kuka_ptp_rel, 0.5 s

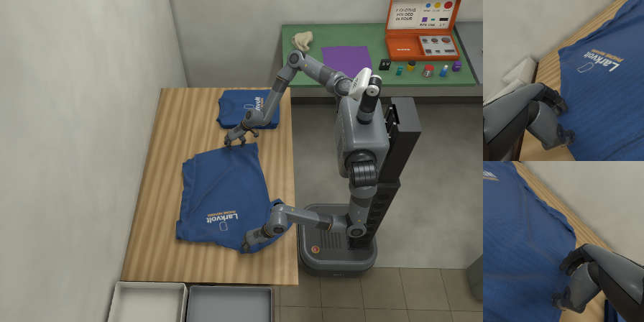R joints 77 66 -116 101 24 -25 92, 607 -217 36, 0 1 -100, 98 20 0, 46, tips 17 16 123, 26 78 125, 6 79 124, -15 79 121. L joints -8 14 0 116 5 -72 15, 498 343 39, 0 0 -100, -98 -19 0, 39, tips 17 -19 124, 26 -75 124, 6 -75 125, -15 -75 121. Torso joints 685. Base. Camera 443 1104 1758, 6 -58 -81, -100 -4 -5

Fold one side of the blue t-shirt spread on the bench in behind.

R: PTP_REL {A1 -3.57, A2 -1.21, A3 2.00, A4 -2.00, A5 -3.17, A6 -0.46, A7 1.85}
L: PTP_REL {A1 -0.10, A2 -0.48, A3 -0.61, A4 -2.39, A5 -0.74, A6 2.51, A7 0.14}
L: GRIP(39.2)
